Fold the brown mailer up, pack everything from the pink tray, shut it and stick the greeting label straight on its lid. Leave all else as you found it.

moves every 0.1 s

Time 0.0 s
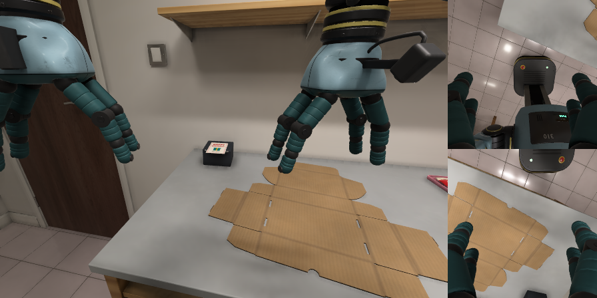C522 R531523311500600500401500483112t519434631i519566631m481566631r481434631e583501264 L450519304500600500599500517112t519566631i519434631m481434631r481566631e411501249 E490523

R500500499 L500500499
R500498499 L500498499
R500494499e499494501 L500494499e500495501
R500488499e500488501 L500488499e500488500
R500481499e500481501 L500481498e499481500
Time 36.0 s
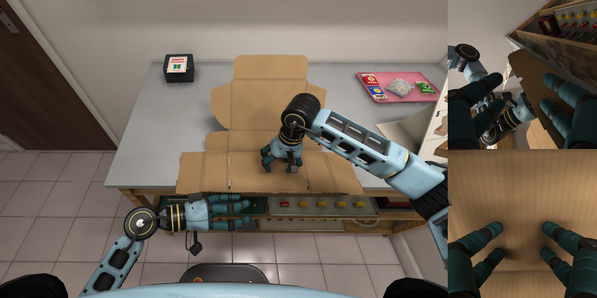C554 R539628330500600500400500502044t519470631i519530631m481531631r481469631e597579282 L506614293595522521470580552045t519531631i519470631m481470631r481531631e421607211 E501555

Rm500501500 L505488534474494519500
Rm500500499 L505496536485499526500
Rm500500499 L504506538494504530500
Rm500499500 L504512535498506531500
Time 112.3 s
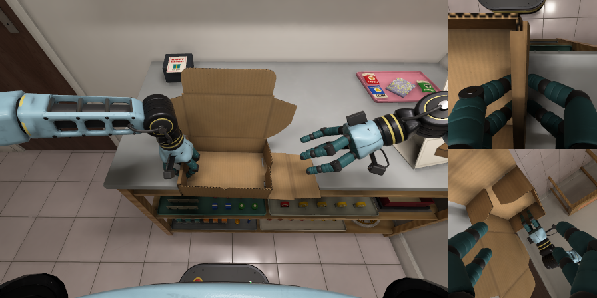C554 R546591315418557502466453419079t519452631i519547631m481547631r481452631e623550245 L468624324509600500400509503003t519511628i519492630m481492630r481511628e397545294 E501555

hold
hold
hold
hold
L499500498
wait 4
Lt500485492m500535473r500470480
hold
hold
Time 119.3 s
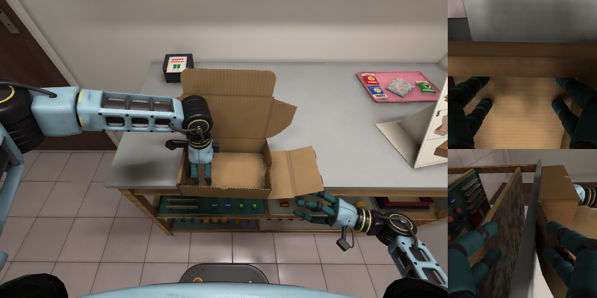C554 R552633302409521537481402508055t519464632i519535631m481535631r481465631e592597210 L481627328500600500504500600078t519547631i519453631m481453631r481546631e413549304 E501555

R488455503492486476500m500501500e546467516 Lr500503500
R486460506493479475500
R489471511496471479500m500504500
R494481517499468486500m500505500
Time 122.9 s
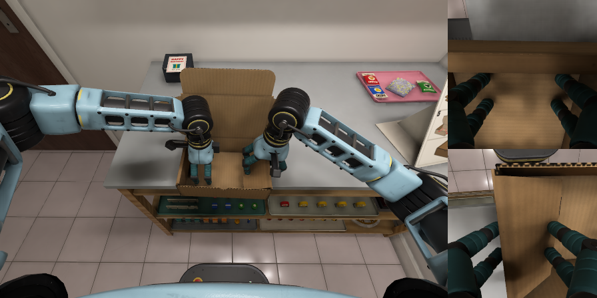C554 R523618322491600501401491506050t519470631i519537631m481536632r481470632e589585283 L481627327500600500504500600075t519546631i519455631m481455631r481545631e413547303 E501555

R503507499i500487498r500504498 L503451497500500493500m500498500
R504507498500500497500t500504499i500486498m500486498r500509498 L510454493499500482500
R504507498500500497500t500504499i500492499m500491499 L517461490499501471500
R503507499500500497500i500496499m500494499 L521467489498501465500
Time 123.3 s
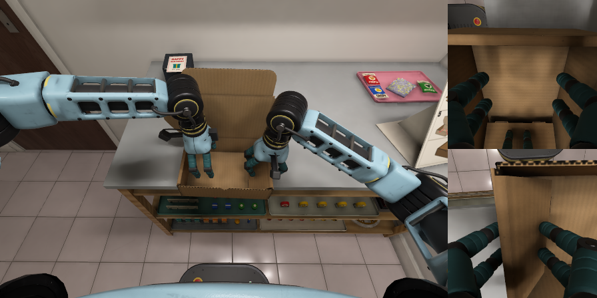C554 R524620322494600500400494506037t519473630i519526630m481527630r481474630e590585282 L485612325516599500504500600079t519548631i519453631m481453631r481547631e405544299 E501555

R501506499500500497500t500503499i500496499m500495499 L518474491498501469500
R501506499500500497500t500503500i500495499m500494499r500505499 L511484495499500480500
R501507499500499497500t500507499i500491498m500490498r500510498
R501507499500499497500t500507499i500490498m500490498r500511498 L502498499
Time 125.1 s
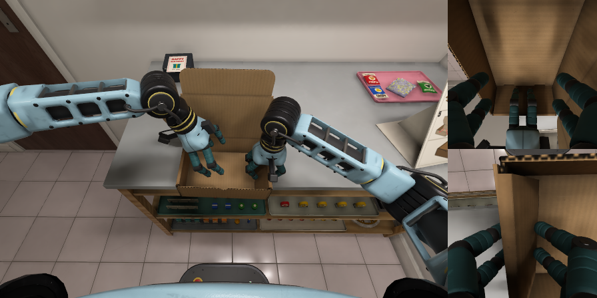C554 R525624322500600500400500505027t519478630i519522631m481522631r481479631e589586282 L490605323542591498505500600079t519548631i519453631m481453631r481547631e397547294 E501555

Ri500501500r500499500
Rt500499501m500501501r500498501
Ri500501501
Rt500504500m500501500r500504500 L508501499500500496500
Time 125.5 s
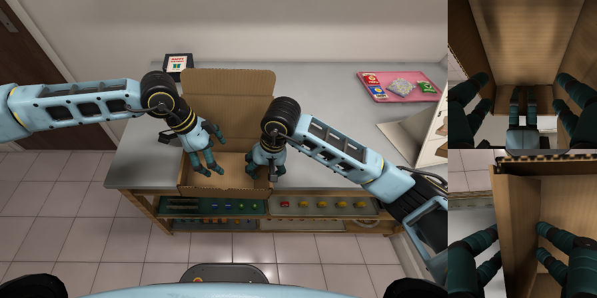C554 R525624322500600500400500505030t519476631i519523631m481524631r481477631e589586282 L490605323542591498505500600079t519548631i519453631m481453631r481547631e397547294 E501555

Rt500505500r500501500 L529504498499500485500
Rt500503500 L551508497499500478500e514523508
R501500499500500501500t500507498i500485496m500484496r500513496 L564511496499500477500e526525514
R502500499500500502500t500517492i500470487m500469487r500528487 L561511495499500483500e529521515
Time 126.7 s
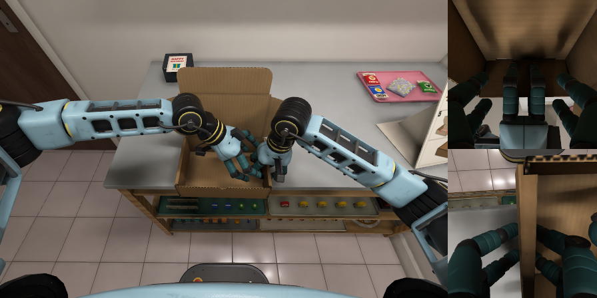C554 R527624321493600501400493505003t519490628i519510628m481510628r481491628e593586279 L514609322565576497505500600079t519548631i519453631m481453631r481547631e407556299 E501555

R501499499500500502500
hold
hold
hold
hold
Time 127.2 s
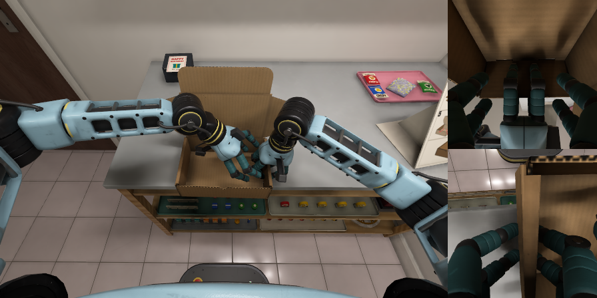C554 R527624321491600500401491505003t519491627i519510628m481510628r481491628e593586279 L514609322565576497505500600079t519548631i519453631m481453631r481547631e407556299 E501555

hold
R500499498
hold
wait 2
L506500498
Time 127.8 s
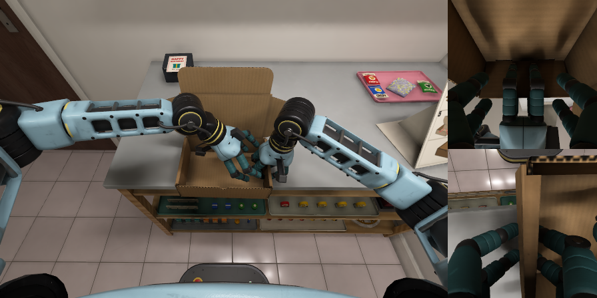C554 R527623321491600501401491505003t519491627i519510628m481510628r481491628e593586279 L515609322565576497505500600079t519548631i519453631m481453631r481547631e407556299 E501555

Rt500511495i500478488m500477488r500522488 L511499498
Rt500508497i500483492m500482491r500517491 L516499498
Rt500505498i500487494m500486493r500514493 L517499499500499500500
Rt500504499i500489495m500489495r500512495 L515502499
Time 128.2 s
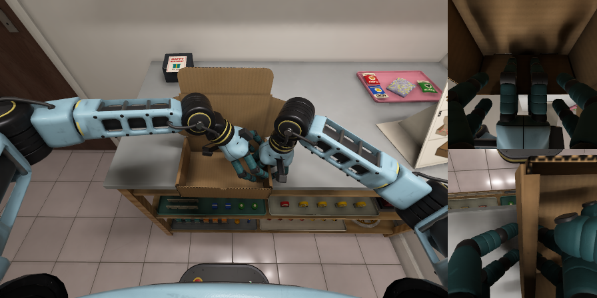C554 R527623321491600501401491505004t519490628i519510628m481511629r481491628e593586279 L520609321565576497505500600079t519548631i519453631m481453631r481547631e410556301 E501555

Rt500503499i500491496m500490496r500510496 L512506498
Ri500493497m500492497r500509497 L507509498
Rt500502499i500494497m500493497r500508497 L503510499
Ri500494498r500507497 L501511499
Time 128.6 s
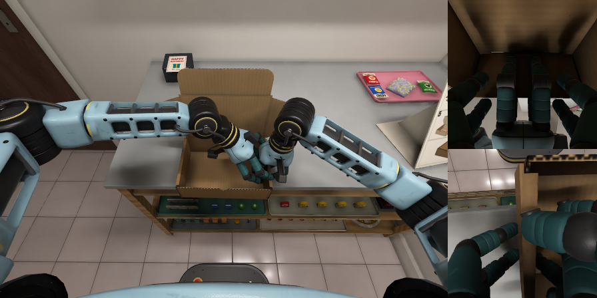C554 R527624321491600501401491505006t519489628i519511629m481511629r481490629e593586279 L522611321566575497505500600079t519548631i519453631m481452631r481547631e413557302 E501555

Ri500495497m500494497 L500512499
Rt500502500i500495498r500507497 L499513499
Rm500494498 L499515499
Ri500496498m500495498r500507497 L499515499
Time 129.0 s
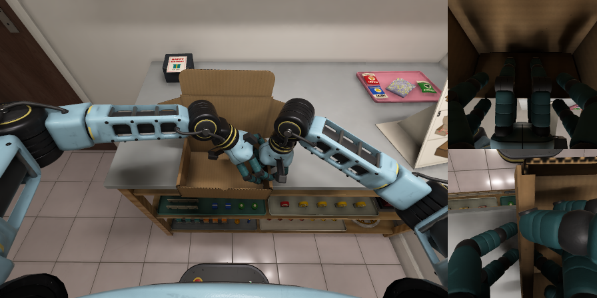C554 R527624322491600501401491505006t518488629i519511629m481511629r481489629e594586279 L523612322567574497505500600079t519548631i519453631m481452630r481547631e413559302 E501555

Rt500502499 L499515499500500502500m500501501
hold
Rr500506497
Lr500501501
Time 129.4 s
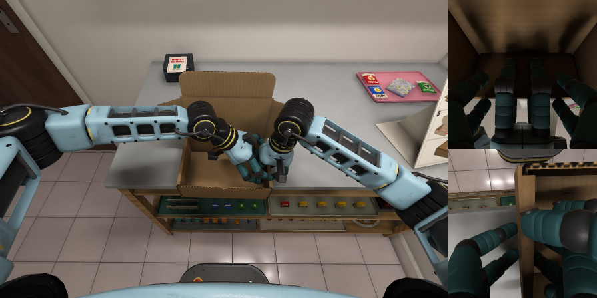C554 R528624322491600501401491505007t518488629i519511629m481511629r481489629e594586279 L522613322568573497505500600079t519548631i519453631m481452630r481547630e413559302 E501555

Lm500502502
Ri500497499
Rt500501499i500498499m500497498r500505498 Lr500501502
Rt500501500i500499500m500499500r500501500 L500514499
Rt500499500i500501500m500501500r500499500
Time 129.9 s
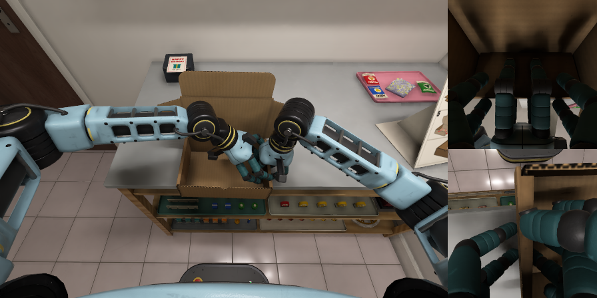C554 R527624322491600501401491505008t518487629i519511629m481512629r481488630e594586280 L522612322568573497505500600079t519548631i519453631m481452631r481548631e413560302 E501555

Rt500497500i500504500m500504500r500497500
Rt500495500i500505500m500505500r500496500
hold
Rt500497501i500504501m500504501r500495501
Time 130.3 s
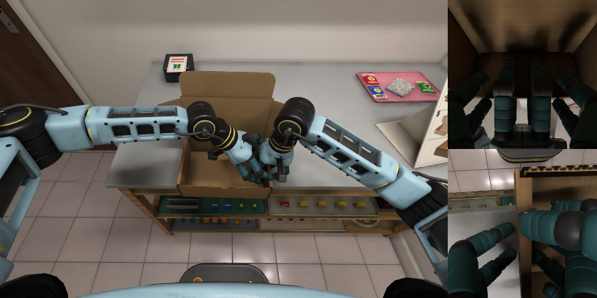C554 R527623322491600501401491505017t518483629i519515629m481516629r481484630e594586280 L523612322568573497504499600079t519548631i519453631m481453631r481548632e413560302 E501555

Rt500497501i500505501m500504501r500495501
Rt500497501i500505502m500504501r500495501
hold
Rt500498501m500503501
Lr500501500
Ri500501500 Lr500501500
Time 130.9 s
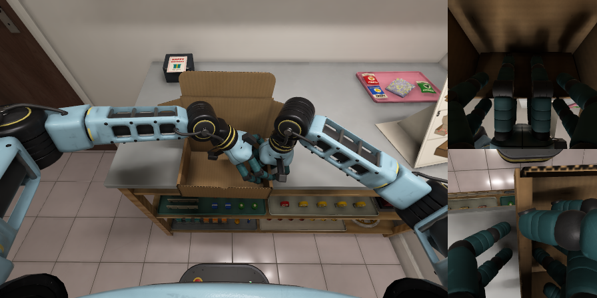C554 R527623322491600501401491505026t518479631i519521631m481521631r481479631e594586280 L523612322568573497504499600079t519548631i519453631m481453631r481548632e413560302 E501555

Rr500499500 Lr500501500
Lr500501500
Lr500500501
Lr500500501
R501501501
R501501502
hold
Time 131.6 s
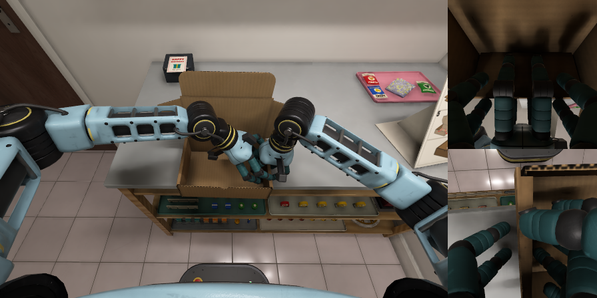C554 R528623322491600501401491505027t518478631i519521631m481521631r481478631e594586280 L523612322568573497505500600079t519548631i519453631m481452631r481548631e413560302 E501555

hold
hold
Rt500505500i500495500m500495500r500505500 L492498500r500499500
L482482500r500499500
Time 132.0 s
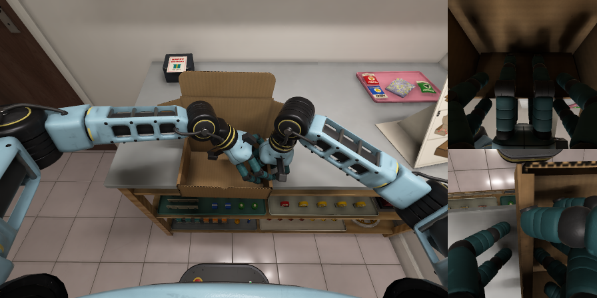C554 R528624322491600501401491505025t518479631i519521631m481521631r481479631e593586280 L522612322568573497505500600079t519548631i519453631m481453631r481548631e413559302 E501555

Rt500505500m500495500 L465472501r500499500
Rt500505500i500495500m500495500r500505500 L450466500501499502500m500499500
Rt500505500i500495500m500495500r500504500 L439472499501500506500m500499499e456477477
R499500499t500505500m500495500r500504500 L435478500500500511500e462477477
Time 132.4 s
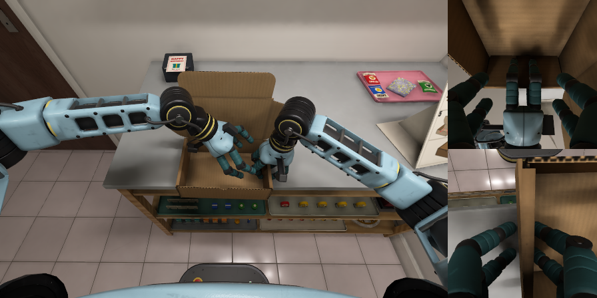C554 R527623321491600501401491505012t518486631i519514631m481514631r481485631e594586279 L507603322565576498503499600079t519548631i519453631m481453632r481547631e400553296 E501555

R500500511t500505500i500495500m500495500r500505500 L435482501500501516500
R501501524t500501500i500495500m500495500 L435485502500500519500
R501500533i500500501m500500499r500504500 L434486502500500521500
R501500536i500501500m500500499r500505500 L434486501500500522500
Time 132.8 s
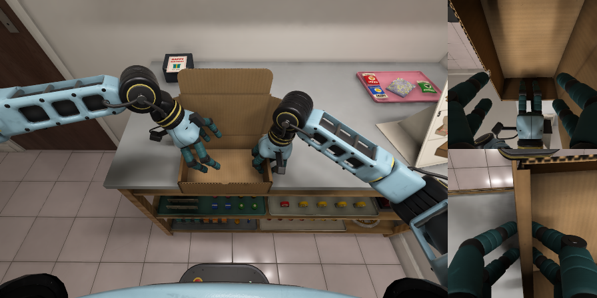C554 R528624328491600500401491505007t518487632i519511631m481513632r481489631e591585282 L485598323549587499503499600079t519548631i519453631m481453631r481547631e390546289 E501555

R501500536t500508497i500492497m500490496r500507497 L434486501500501522500
R502500536501499500500t500518492i500476487m500473487r500520489 L434487501500501522500
R502500536t500526485i500465476m500461474r500531478 L433490501500500522500
R501500536t500526484i500463473m500461472r500534475 L433494501500499523500e488488483
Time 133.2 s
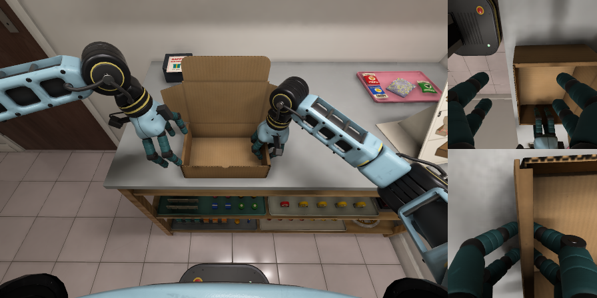C554 R528624340491600500400491504003t518490631i519510631m481511631r481492630e586583287 L463594324527596500504499600079t519548631i519453631m481453631r481547631e384542281 E501555

R501500536 L433497501500498524500
R501499536m500462473 L436499500500498523500
R501499536501500500500 L455499500500498516500
R501499536 L476499499500499509500
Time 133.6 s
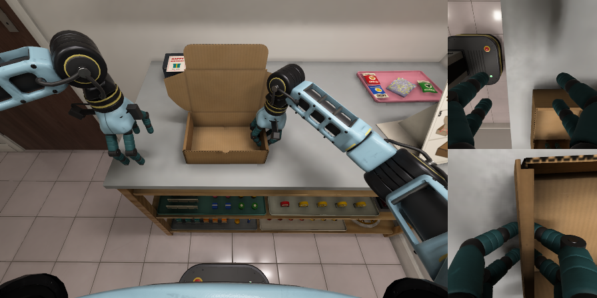C554 R528623353491600500400491504003t518491630i519510631m481511631r481492630e580579293 L442594324504600500501500600079t519548631i519453631m481453631r481547631e380539276 E501555

R501499536
R502499536501499500500
R502499536 L500500499
R501499534
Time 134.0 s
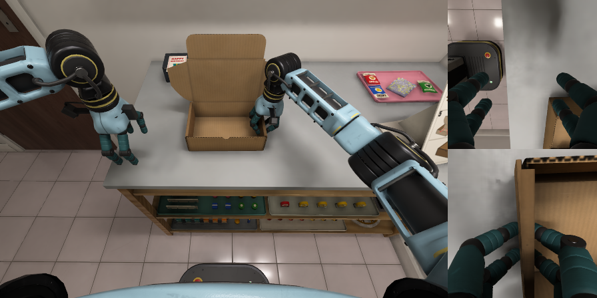C554 R529623365491600499400491503003t518491630i519510631m481511631r481492630e570573298 L439593324501600500501500600079t519548631i519453631m481453631r481547631e380539275 E501555

R501499524
hold
hold
hold
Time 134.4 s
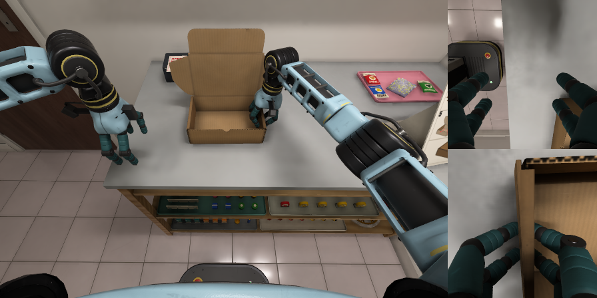C554 R529623371491600500400491503003t518491630i519510631m481511631r481492630e565569301 L439594324501600500501500600079t519548631i519453631m481453631r481547631e380539275 E501555

hold
hold
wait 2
R500499497
hold
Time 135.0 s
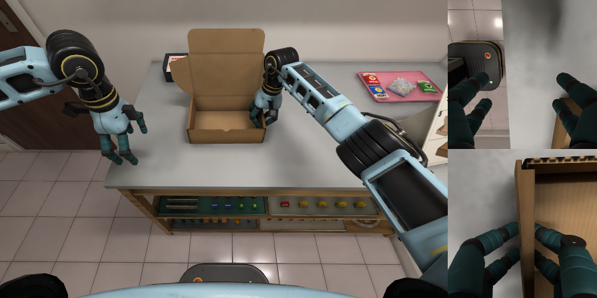C554 R529623372491600500400491503003t518491630i519510631m481511631r481492630e565570301 L439594324501600500501500600079t519548631i519453631m481453631r481547631e380539275 E501555

R501499497
Rt500524486r500534475
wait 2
Rt500519490i500471481m500469481r500527482
Rt500507497i500489495m500489495r500510495
Rt500499500i500501500m500501500r500499500
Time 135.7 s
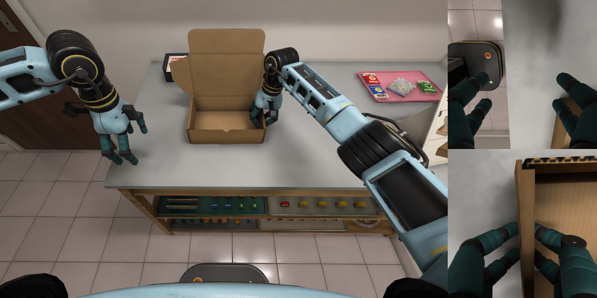C554 R529623371491600500400491503004t519490631i519510631m481511631r481491630e565570301 L439594324501600500501500600079t519548631i519453631m481453631r481547631e380539275 E501555

Rt500497500i500503500m500503500r500497500
Rt500495500i500505500m500505500r500496500
Rt500488500i500512500m500512500r500487500
Ri500511500m500510500
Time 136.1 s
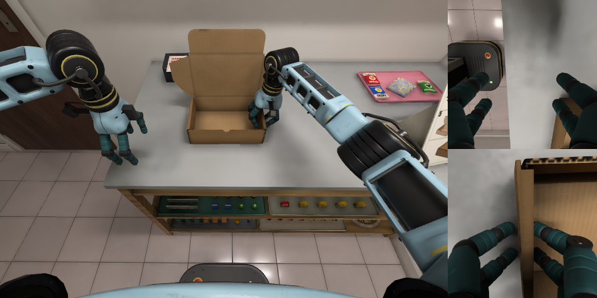C554 R529623371491600500400491503021t519481631i519518631m481520631r481483631e565570301 L439594324501600500501500600079t519548631i519453631m481453631r481547631e380539275 E501555

Rt500493500i500507500m500506500
Rr500496500
hold
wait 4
R500495498
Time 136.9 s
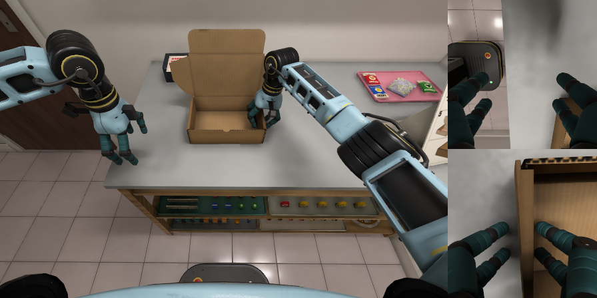C554 R529623371491600500400491503030t519477631i519523631m481523631r481477631e565570301 L439594324501600500501500600079t519548631i519453631m481453631r481547631e380539275 E501555

R500475496500499501500
R502453494
R513445493500498500500
R528451492500499498500
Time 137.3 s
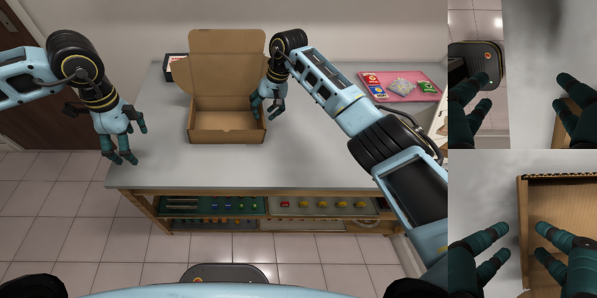C554 R531610370491600501400491501030t519477631i519523631m481523631r481477631e569567301 L439594324501600500501500600079t519548631i519453631m481453631r481547631e380539275 E501555

R547471492500499497500
R562490493500500495500
R572509495501500495500
R576521497501500495500
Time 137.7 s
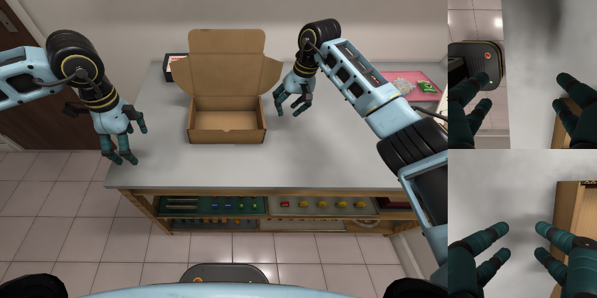C554 R551607368496600502400496501030t519477631i519523631m481523631r481477631e580565298 L439594324501600500501500600079t519548631i519453631m481453631r481547631e380539275 E501555

R576528499502500496500
R572529500502500496500
R551520500
R528510499
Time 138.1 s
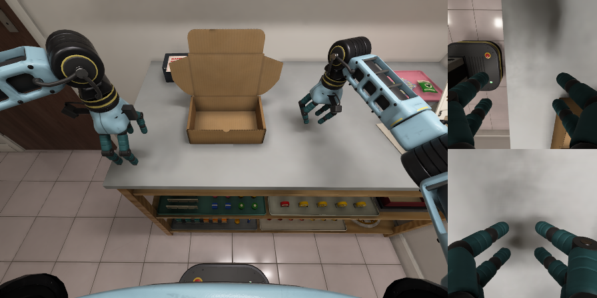C554 R572615368499600503400499501030t519477631i519523631m481523631r481477631e590567292 L439594324501600500501500600079t519548631i519453631m481453631r481547631e380539275 E501555

hold
hold
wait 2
R500500498
B500500501
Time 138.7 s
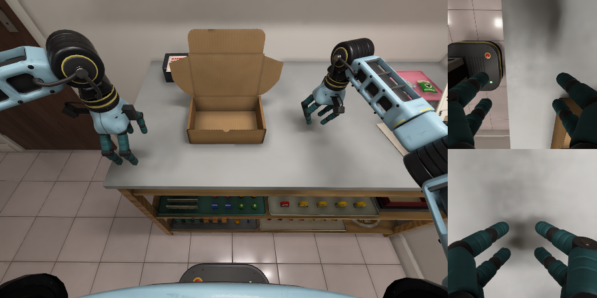C554 R574616368500600504400500501030t519477631i519523631m481523631r481477631e591567292 L439594324501600500501500600079t519548631i519453631m481453631r481547631e380539275 E501555

R501500497500501500500 B500499502
R502499497 B500499504
R504499496500501500500 B500498505
R505499495500502500500 B501498506
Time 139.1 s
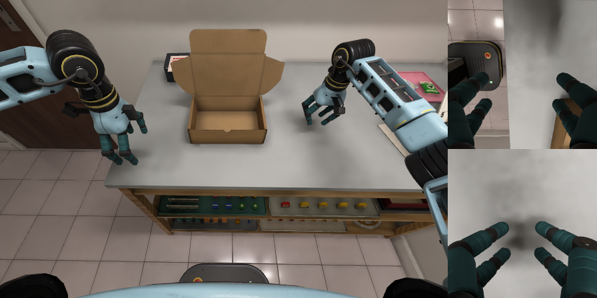C554 R574616368500600503400500502030t519477631i519523631m481523631r481477631e592567291 L439594324501600500501500600079t519548631i519453631m481453631r481547631e380539275 E501555

R506499493 B501497507
R507500493500502500500e503505495 B501497508
R508500492500502500500 B500497509
R508499491500503500500 B500497510
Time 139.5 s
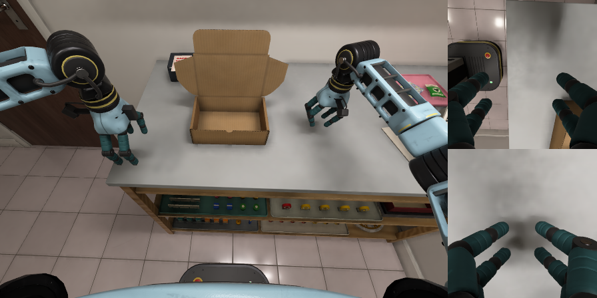C554 R576616366500600504400500504030t519477631i519523631m481523631r481477631e594569289 L439594324501600500501500600079t519548631i519453631m481453631r481547631e380539275 E501555

R509499490500503500500 B501496512
R510499489500503500500 B501496513
R511500489500503500500 B501495513
R511500487500504500500 B501495514
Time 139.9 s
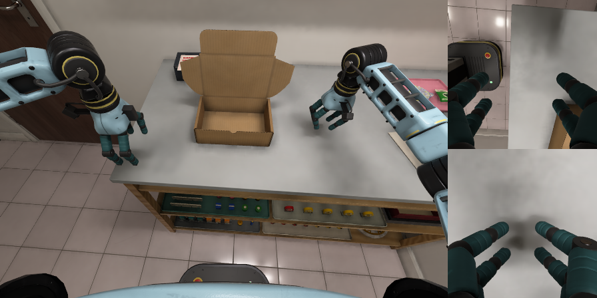C554 R580616363500600504400500508030t519477631i519523631m481523631r481477631e597570286 L439594324501600500501500600079t519548631i519453631m481453631r481547631e380539275 E501555

R512499486500504500500 B501495516
R513500485500504500500 B501494517
R513499485500504500500 B501494517
R514500484500504500500 B501494518
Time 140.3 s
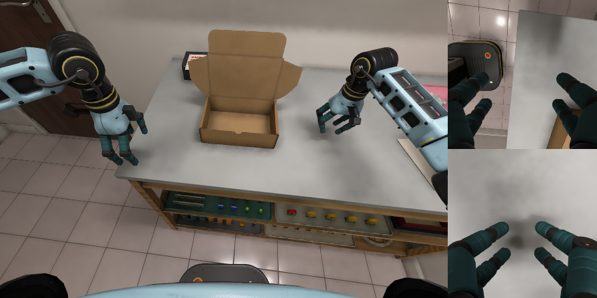C554 R584616358500600504401500512030t519477631i519523631m481523631r481477631e602570282 L439594324501600500501500600079t519548631i519453631m481453631r481547631e380539275 E501555

R514499483500505500500 B501494519
R514499482499505500500 B502493520
R514499481499505500500 B502493520
R515500480499505500500 B501492521
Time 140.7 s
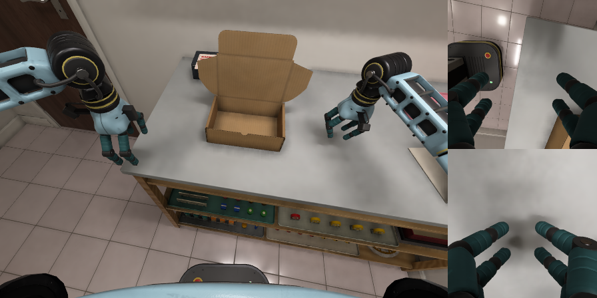C554 R588616353501600504402500518030t519477631i519523631m481523631r481477631e606570277 L439594324501600500501500600079t519548631i519453631m481453631r481547631e380539275 E501555

R515500479500505500500 B501492522
R515499478500506500500 B502492523
R515499478500506500500 B502493523
R515500478500506500500 B502492523
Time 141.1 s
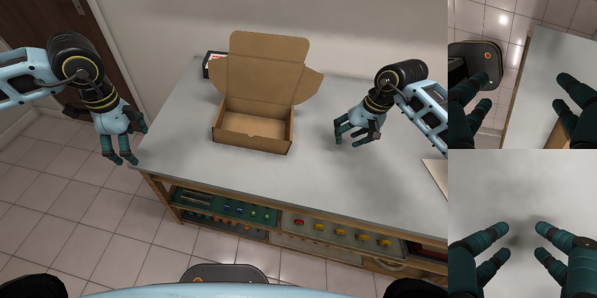C554 R593616346501600504403500524030t519477631i519523631m481523631r481477631e611569270 L439594324501600500501500600079t519548631i519453631m481453631r481547631e380539276 E501555

R515500477500506500500 B502492524
R515499476499506501500 B502492525
R515499475499506501500 B501492525
R514499475499506500500 B501491525
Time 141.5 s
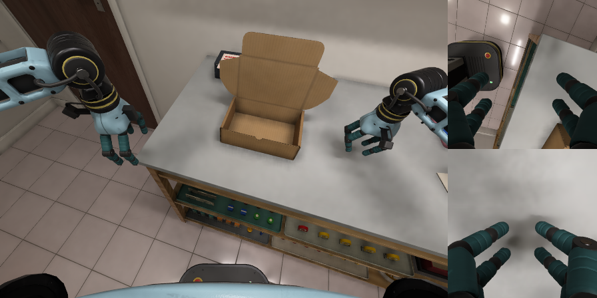C554 R598616338501600504405500531030t519477631i519523631m481523631r481477631e616566262 L439594324501600500501500600079t519548631i519453631m481453631r481547631e380539275 E501555

R514499474500506500500 B502491525
R514499474500506500500 B502491525
R513500474500506500500 B502491525
R512500473499507500500 B502491525
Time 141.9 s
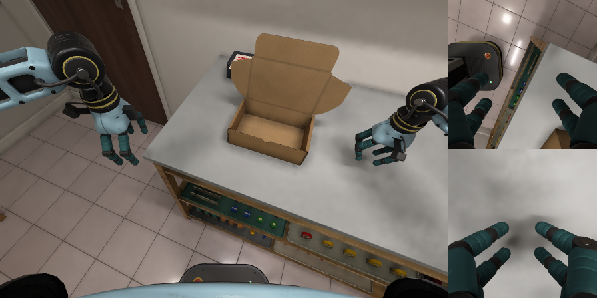C554 R603616330502600504407500538030t519477631i519523631m481523631r481477631e621560253 L439594325501600500501500600079t519548631i519453631m481453631r481547631e380539276 E501555

R511499473500507500500 B502492525
R511499473500507501500 B501492526
R510498473500506501500 B501491526
R510499472499506501500 B502491525
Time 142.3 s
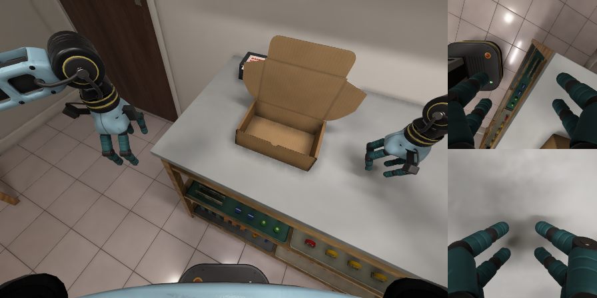C554 R607616321502600504411500545030t519477631i519523631m481523631r481477631e624550245 L439594325501600500501500600079t519548631i519453631m481453631r481547631e380539276 E501555

R511499472499506500500 B502492524
R510500473499506500500 B502492524
R508499473500506500500 B502491524
R507499473500506500500 B502492524
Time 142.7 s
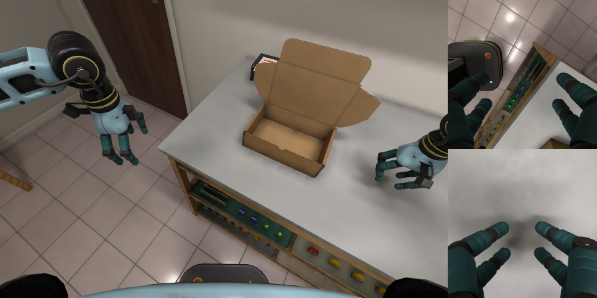C554 R610616312502600503414500551030t519477631i519523631m481523631r481477631e624539238 L439594325501600500501500600079t519548631i519453631m481453631r481547631e380539276 E501555

R508499474500506500500 B501492524
R507499474500506500500 B501492523
R506499474499506501500 B502492522
R505499475499505501500 B502493522
